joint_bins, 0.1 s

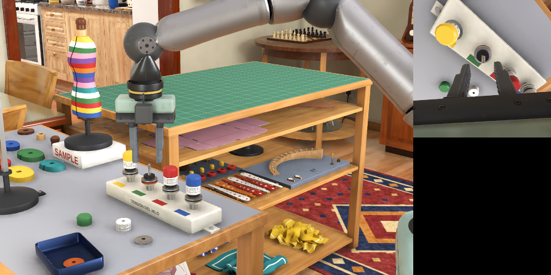R joints 23 44 53 79 -35 74 -74, 628 79 104, 1 0 -100, -96 -26 -1, 36. Torso joints 392. Base. Camera 207 1084 465, 27 -92 -29, -96 -28 0

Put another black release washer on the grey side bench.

128 129 127 131 127 124 128 83 128 128 128 128
